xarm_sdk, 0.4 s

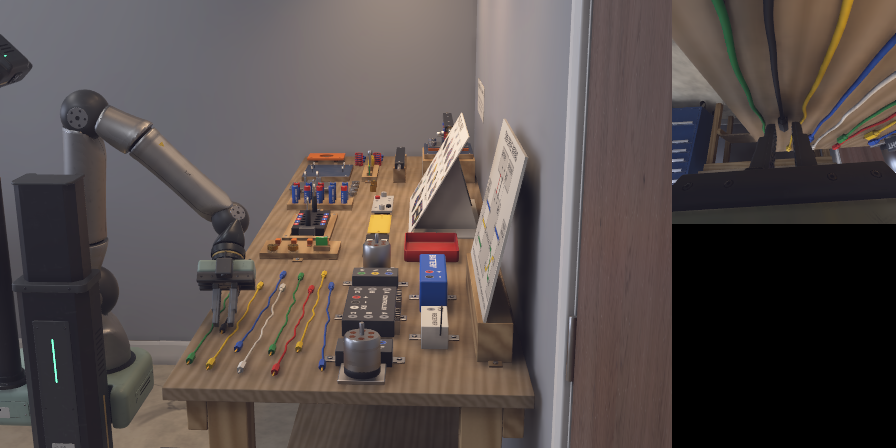R -120 -321 22, -70 -5 -71, 7 -100 0, 18. Base. Camera -1801 -705 670, 96 9 -26, 9 -100 -2
arm.set_servo_cartesian([-119.7, -321.3, 22.1, -179.9, 44.8, 3.9])
arm.set_gripper_position(137)
base.move(0.0, 0.0, 0.0)

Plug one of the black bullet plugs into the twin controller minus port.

arm.set_servo_cartesian([-119.7, -321.3, 16.1, -179.8, 44.8, 3.9])
base.move(-0.2, 0.1, 0.0)
